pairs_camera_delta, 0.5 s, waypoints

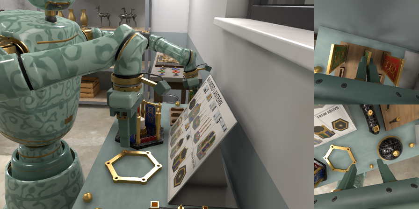R -67 74 588, -2 93 38, -18 37 -91, 52. L 191 -22 1169, 27 90 35, -3 37 -93, 4. Base. Camera 516, 3 -92 -38

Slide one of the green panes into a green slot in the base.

R: position x=-1 y=+0 z=+0 rotation rx=+0.1 ry=-0.1 rz=+0.0 | L: position x=-8 y=-52 z=-32 rotation rx=-0.1 ry=+7.4 rz=+3.0 grip=-4 | base forward=+0 left=+0 turn_left=+0.0
